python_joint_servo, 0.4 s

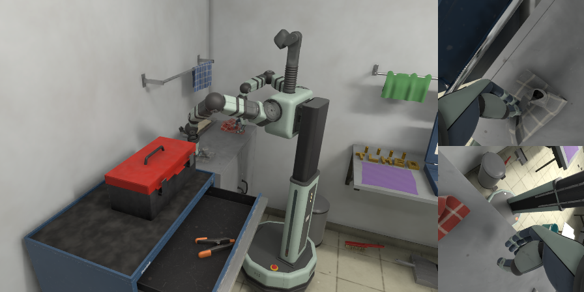R joints 103 24 77 112 66 -14 171, 412 -40 975, 51 26 -82, -85 0 -52, 24, tips 12 21 104, 17 58 105, 3 58 105, -11 58 102. L joints 143 61 7 109 36 -22 57, 422 337 951, 25 -78 -57, 18 -54 82, 0, tips 13 -31 106, 18 -43 106, 4 -44 106, -11 -38 102. Torso joints 798. Base. Camera -623 1458 1734, 56 -71 -44, -78 -63 2
right.servo_j([1.792, 0.411, 1.342, 1.949, 1.157, -0.249, 2.986])
right.gripper.move(0.024)
right.move_thumb(0.012, 0.021, 0.104)
right.move_index(0.017, 0.058, 0.105)
right.move_middle(0.003, 0.058, 0.105)
right.move_ring(-0.011, 0.058, 0.102)
left.servo_j([2.498, 1.064, 0.131, 1.906, 0.635, -0.384, 1.003])
left.gripper.move(0.000)
left.move_thumb(0.013, -0.031, 0.106)
left.move_index(0.018, -0.043, 0.106)
left.move_middle(0.004, -0.044, 0.106)
left.move_ring(-0.011, -0.038, 0.102)
torso.move(0.798)
base.move(0.000, 0.000, 0.000)

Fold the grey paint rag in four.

right.move_thumb(0.013, 0.021, 0.104)
right.move_index(0.017, 0.059, 0.105)
left.servo_j([2.507, 0.945, 0.206, 1.967, 0.692, -0.366, 1.140])
left.move_thumb(0.015, -0.060, 0.094)
left.move_index(0.016, -0.028, 0.099)
left.move_middle(0.004, -0.036, 0.102)
